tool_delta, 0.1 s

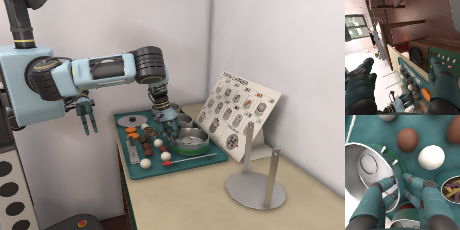R -2 487 936, 28 95 -13, -86 31 40, 0, tips 18 -6 131, 19 7 131, -19 6 130, -19 -7 130. L -373 416 945, 38 42 -82, -1 89 45, 112, tips 19 66 131, 19 -66 131, -19 -66 131, -19 66 131. Base. Camera 523, 0 38 93, 100 1 0

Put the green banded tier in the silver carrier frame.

R500500499500500500500t500528480i500462469m500463470r500538469 L500500500m500500500
